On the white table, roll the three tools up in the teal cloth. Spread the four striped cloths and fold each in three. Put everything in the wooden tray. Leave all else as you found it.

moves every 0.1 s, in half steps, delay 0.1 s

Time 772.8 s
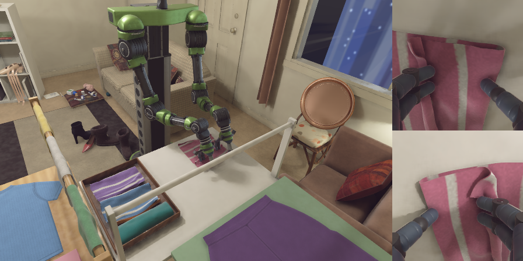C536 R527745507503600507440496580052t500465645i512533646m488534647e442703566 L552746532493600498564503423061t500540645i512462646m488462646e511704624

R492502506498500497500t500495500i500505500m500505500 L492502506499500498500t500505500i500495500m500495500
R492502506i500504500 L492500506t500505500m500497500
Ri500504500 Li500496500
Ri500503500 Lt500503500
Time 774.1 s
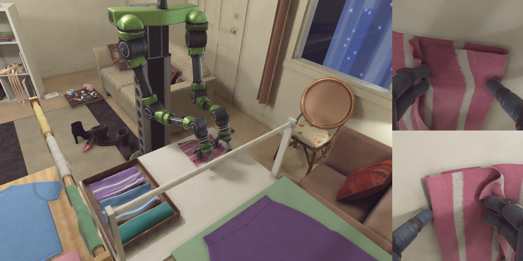C536 R526745509505600506440498580070t500457645i512544647m488543647e440704568 L551745534493600497564502423076t500547645i512454647m488454646e510705626

R491502507 L492502506t500506500i500496500m500497500
R491502507t500495500i500507499m500505500 L493502508t500507500i500495500m500495500
R491502507i500502500 L493502508
R491502507t500495500i500502500m500505500 L492502506t500506500i500495500m500495500
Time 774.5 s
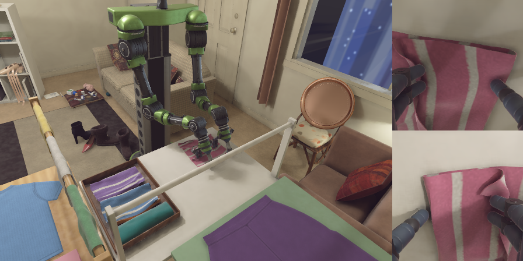C536 R525745510505600506440498580081t500452645i512551646m488548647e439705569 L550746535494600497564502423088t500554646i512449647m488449647e509706627

R492502506 L492502506
R492502506499500498500t500495500i500503500m500505500 L492502506t500506499i500495499m500495500
R492502506 L492502506499500498500t500503499
R491502507t500496500i500505500m500504500 L492502506t500503500i500495500m500495500
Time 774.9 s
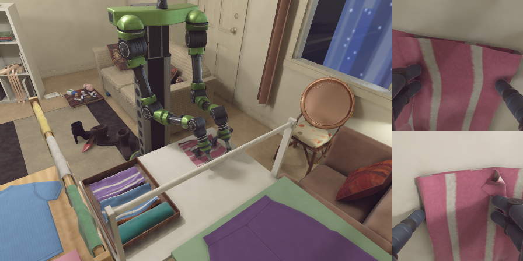C536 R524745511505600506440498580089t500447646i512553646m488552647e438705570 L550746536494600497564502423099t500560645i512444647m488444647e509706628

R491502507t500497500i500505500m500503500 L492502506t500501500
R492502506t500495500i500505500m500504500 L494502505t500503500i500496500m500495500
R494502505m500504500 L494502505t500502500m500497500
R494502505t500495500i500504500m500505500 L494500505t500504500i500496500m500496500
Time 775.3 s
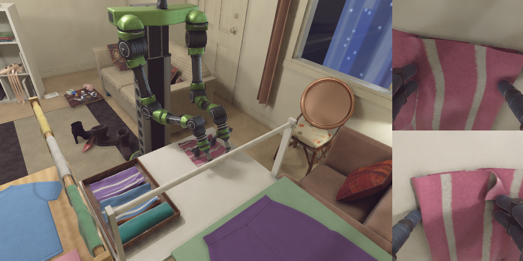C536 R523745512505600506440499580099t500442646i512558646m488557647e437706571 L549746537494600497564501423106t500562645i512439647m488439647e508707630

R494502505m500504500 L494500505m500497500
R494500505t500495500i500504500m500505500 L495500504t500504500i500496500m500496500
Ri500503500 L495502504i500497500m500497500
R494500502t500497500i500504500m500504500 Lt500503500i500497500m500497500
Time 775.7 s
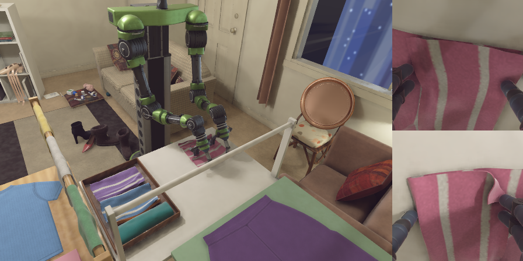C536 R522745513505600506440499580107t500437646i512561646m488561647e436706571 L548745538494600496564501423114t500566645i512435647m488435647e508707630

R494498502 L497498502m500498500
R494492502t500499500 L496492501m500498500
R496484501501500502500t500499500 L496484501501500502500i500499500
R496478501t500501500i500499500 L496478501t500498501i500501500m500501500
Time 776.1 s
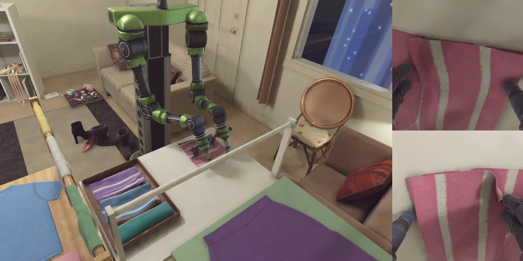C536 R522744513505600506440499580114t500434646i512565646m488565647e436706571 L548745539494600497564501423120t500569645i512432647m488432647e508707631

R497478500t500505501i500496501m500497501 L496478501503500500500m500502500
R496482501500500503500t500503500i500497500m500497500 L497482502t500496500i500504500m500504500
R495484504t500502500i500498500m500499500 L495486504t500497501i500502501m500502501
R492486506t500505501i500496501m500496501 L494486505502500499500t500493501i500505501m500504501
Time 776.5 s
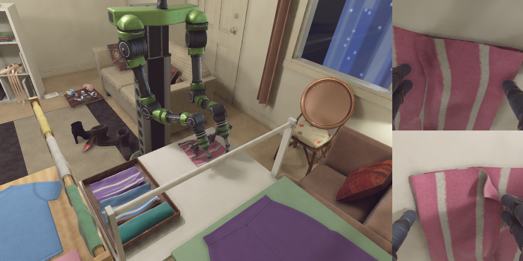C536 R522741514504600506440498580108t500437646i512562647m488563647e437706571 L548741539494600498564502423114t500566646i512435647m488435647e508707630

R489488509498500501500t500499500i500500499m500501500 L492486506t500499500i500501500m500501500
R487490510t500503500i500498500m500498500 L489488509500502497500t500497500i500503500m500503500
R486490511498502501500i500498500m500499499 L487490510t500499499i500502499m500501499
R484490515498502501500t500503499i500495500m500498499 L487490513502502496500t500497499i500503499m500503499
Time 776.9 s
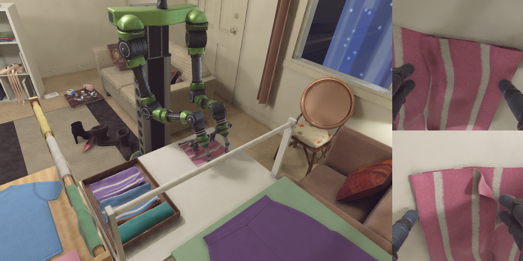C536 R521739515503600505440498580104t500440646i512560647m488561647e436706572 L547739540495600498564502423108t500562646i512438647m488437647e507707631

R482490516497502502500t500503499m500497499 L486490514t500497499i500504499m500503499
R481492518t500504500i500496500m500496500 L485490517t500496500i500505500m500505500
R481492521t500504500i500496500m500495500 L484492518500502497500t500495500i500505500m500505500
R477492523498500501500t500505500i500495500m500495500 L484492518t500497500i500503500m500502500
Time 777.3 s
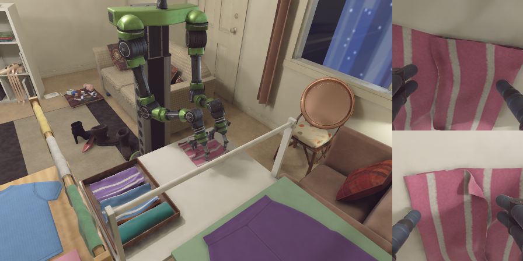C536 R518737518503600503441499581096t500444646i512555647m488557647e434707574 L545737543496600498563501423099t500558645i512443646m488442646e506708633

R476494524498502501500m500495500 L482494519502502496500t500494501i500505501m500505501
R474494526t500504500i500495500m500495500 L480494523t500495500i500506500m500505500
R473494527498502501500t500503500m500495500 L479494525m500505500
R470496529t500504500m500498500 L477494526t500496500i500505500m500504500
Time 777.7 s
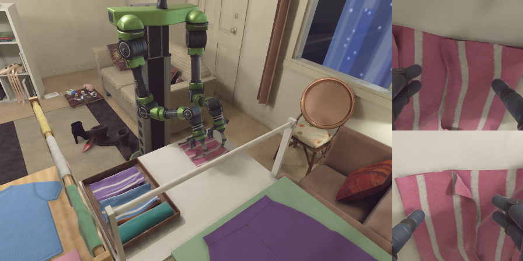C536 R515735522502600502441499581085t500449645i512550647m488551647e430708577 L543736546498600499563500422087t500552646i512449647m488447647e505709636

R469496532497500502500t500508500i500495500m500495500 L476496527502502499500t500496500i500504500m500505500
R469498532t500504500m500495500 L477496529502502496500t500495500i500505500m500505500
R468498533t500502500m500495500 L475498530m500505500
R466500535498502501500t500503500i500497500 L475500530t500496500i500504500m500505500
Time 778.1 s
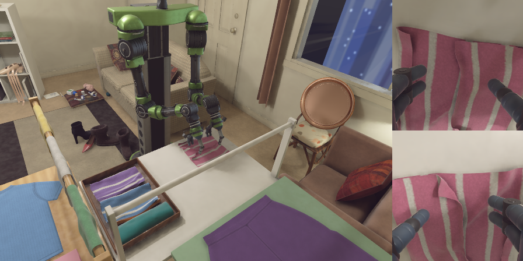C536 R511734527501600501442500581074t500455645i512545647m488546647e425710581 L539735551499600499562500422077t500547646i512454646m488452647e503710640

R470500529t500507500i500495500m500496500 L477500526m500502500
R476502524t500502500i500498500m500498500 L481500521502500499500t500494500i500505500m500504500
R486502514t500498500 Lt500498500i500502500m500502500
Ri500501500 L492502506t500501500i500499500
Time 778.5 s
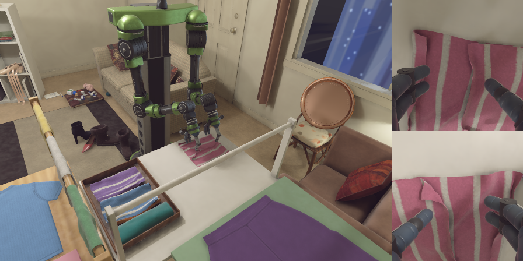C536 R506734532501600500442501582067t500459646i512542647m488543647e421710584 L536734555500600499562500422068t500542646i512458646m488457647e502710644

Rt500498500 Li500499500
R496502498 Li500499500
hold
Rt500501500i500499500m500499500 Lt500499500i500501500m500501500
R498502494 Lt500497500i500502500m500502500
R503502488 L496502501t500494500i500505500m500505500
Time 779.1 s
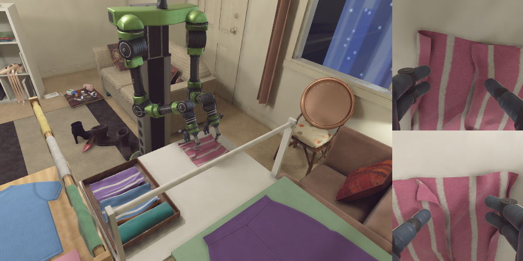C536 R506734532501600500442500582069t500456646i512542647m488543647e421710584 L536734555500600500562500422069t500544646i512458646m488457647e502710644

R508502478501498502500t500502500i500498500m500498500 L492502503t500499500i500501500m500501500
R514504469t500506500i500496500m500496500 L489502506t500496500i500504500m500504500
R516504462501496502500t500501500i500499500m500499500 L487504506503500500500t500498500
R519504459501496502500t500504500i500496500m500496500 L485504507t500496500
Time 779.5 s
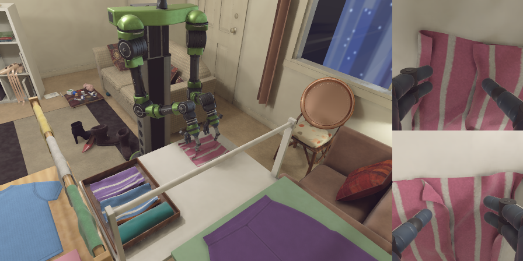C536 R508734529500600500442500581063t500460646i512540647m488540647e424710581 L535734556500600500562500422061t500539646i512461646m488461647e501710645

R518504458t500504500i500496500m500496500 L485504507t500497500i500504500m500504500
R517504461501496502500t500505500i500495500m500495500 L488504507502500503500i500502500m500502500
R514504463t500504500i500495500m500495500 L488506507t500494499i500505500m500505500
R515504465501496502500t500502500i500499500m500499500 L489506506t500499500i500501500m500501500
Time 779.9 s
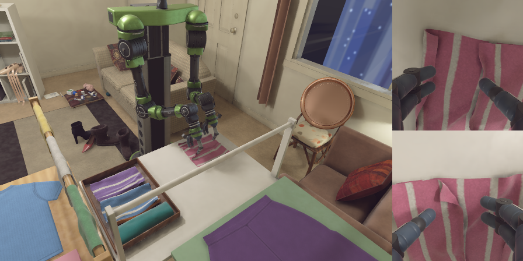C536 R511735523499600501440498580055t500464646i512536647m488536647e429709577 L533735557500600501562501421054t500536646i512465647m488464647e501710646

R514506466t500505499i500496499m500496499 L489506506t500495499i500504499m500504499
R515506468502496499500t500504500i500496500m500496500 L489506506503500500500t500496500i500504500m500504500
R512508470502496499500t500505500i500495500m500495500 L489508506t500495500i500505500m500505500
R510508471500496500500t500504500i500496500m500496500 L490508503t500496500i500504500m500505500
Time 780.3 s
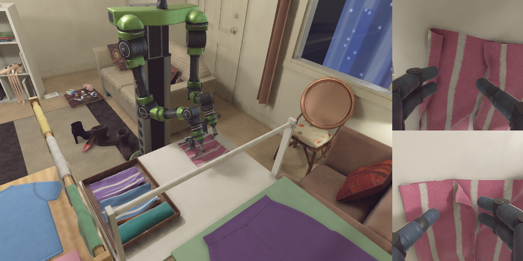C536 R514735518498600502439497579047t500469645i512532646m488532646e433707574 L532736558499600502562502422045t500531645i512469646m488469646e501711647

R510508474501496502500t500504500i500495500m500495500 L490510503501500502500t500496500i500504500m500505500
R510508477t500504500i500495500m500495500 L491510502502500503500t500496500i500504500m500505500
R510508477501496502500t500504500i500495500m500495500 L492510503t500496500i500504500m500505500
R508508481t500501500i500500501m500500501 L492510503t500496500i500504500m500505500
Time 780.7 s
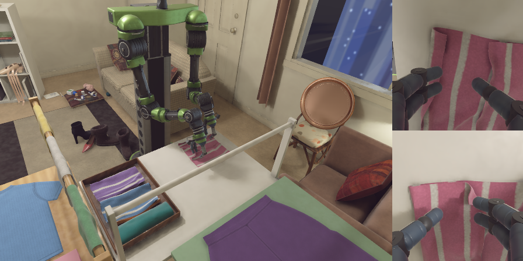C536 R516736513498600503437497578036t500473645i512526646m488527646e436706571 L531737559498600503562504422035t500526645i512474646m488474646e501711647

R506510482503496500500t500504499i500498499m500498499 L494510502503500500500t500496500i500504500m500505500
R505510483t500504500i500496500m500496500 L494510502t500496500i500504500m500505500
R504510486503496500500i500495500m500495500 L496510501503500500500t500496500i500504500m500505500
R503510488t500503501 L496510501t500496500i500504500m500505500
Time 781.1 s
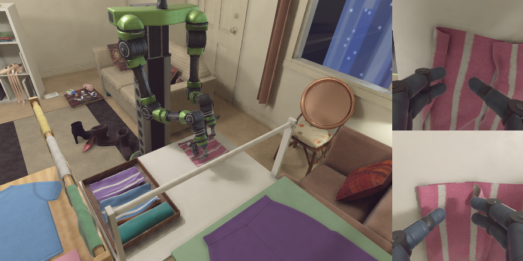C536 R517738511497600504436495576029t500478645i512523646m488524646e437705569 L530738560497600504562505422025t500521645i512478646m488480646e501711648

R503510490501496502500t500504500i500495500m500495500 L496512501501500502500t500496500i500504500m500504500
R501512494t500501500i500499500m500499500 L496512501501500502500t500496500i500504500m500503500
R499516496t500504499i500497499m500497499 L497516500502500503500i500504500
R500522497t500502500i500497500m500496500 L498522497i500501500m500502500
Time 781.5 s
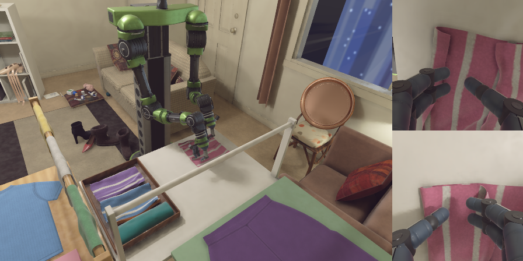C536 R518739509496600504434494575022t500480645i512519647m488520646e438705568 L530740560496600505562506422015t500516645i512483646m488485646e501711648

R500528497501500502500t500502500i500498500m500498500 L498528497t500495498i500503499m500505499
R499532498t500505498i500496499m500496499 L499532498503500500500t500499500i500501500m500501500
R499528498t500501500i500499500m500499500 L499528498503500500500t500497499i500503499m500502499
R497522500503500500500t500503499i500498499m500498499 L499522498t500504502i500499501m500497501
